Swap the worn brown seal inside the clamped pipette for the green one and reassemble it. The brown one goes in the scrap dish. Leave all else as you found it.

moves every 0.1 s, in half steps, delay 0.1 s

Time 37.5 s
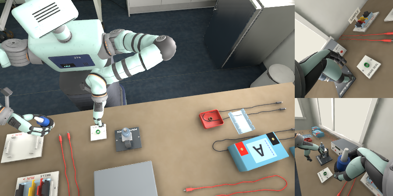C563 R405658303550579536559500419037t514513605i518563605m504564606e301626336 L450684317500600500500500600038t513486605i518435606m503435605e518619366

R500496503 L499496502
R500494503e502504497 L500494503e503508500
Re501512496 L500494503e506516499
R500496503e500522493 Le506524499
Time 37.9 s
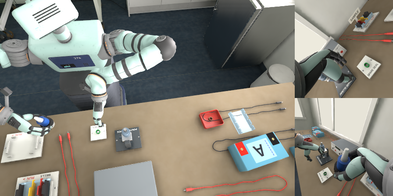C563 R405658303550579536559500419037t514513605i518563605m504564606e301627336 L450683317500600500500500600038t513486605i518435606m503435605e518620366

R500494503t499509499e500526493 Le507526500
Re500532490 Le508532499
Re501536488 Le510534497
Re503538487 Le508538496
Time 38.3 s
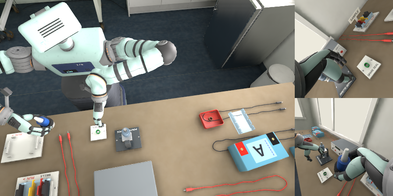C563 R405658303550579536559500419037t513514605i518563605m504564606e301633335 L450683317500600500500500600038t513486605i518435606m503435605e520627366

Re504538485 Le506540495
Re504538485 Le506540492
R500496503e505534484 L499496502e506536492
R499498504e504530485 L500498503e503530492
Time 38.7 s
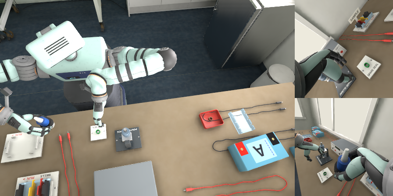C563 R405657303550579536559500419037t513514605i518563605m504564606e302641332 L450683317500600500500500600038t513486605i518435606m503435605e521635365

R499500504e504524488 L500498503e502524494
R500498503e505516491 L499498502e503516492
Le502508494
hold
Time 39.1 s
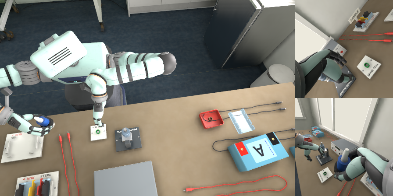C563 R405657303550579536559500419037t513514605i518563605m504564606e302645331 L450683317500600500500500600038t513486605i518435606m503435605e522638364

hold
hold
hold
L469526484500508500500
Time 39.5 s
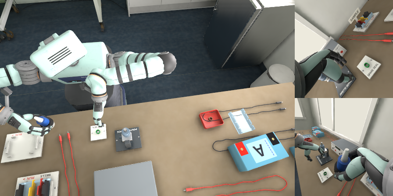C563 R405658303550579536559500419037t513514605i518563605m504564606e302645331 L450684317500600500500500600038t513486605i518435606m503435605e522638364

L443548469500514500500
L455534476500510500500
L483512492
hold
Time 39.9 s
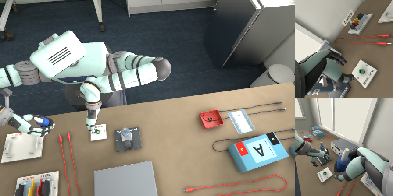C563 R404658302550578536559500419037t513514605i518563605m504564606e302645331 L442691312500600500507500600038t513486605i518435606m503435605e515638356

hold
hold
hold
hold
